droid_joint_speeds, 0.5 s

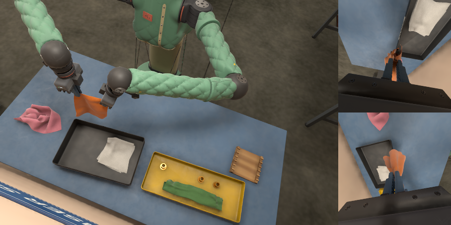R joints 127 28 -115 89 -58 80 136, 826 -69 323, 5 8 -100, -99 -12 -6, 4. L joints 97 36 -77 97 104 -83 -22, 804 39 284, 7 -39 -92, 99 9 4, 12. Torso joints 546. Base. Camera 1149 373 1089, -45 -8 -89, -35 93 9

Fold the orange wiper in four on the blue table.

[0.09, 0.09, 0.01, 0.31, 0.04, -0.03, 0.22, 1.00, -0.22, 0.22, 0.13, 0.37, 0.09, 0.39, 0.08, 0.94, 0.004, 0.000, 0.000, 0.000]
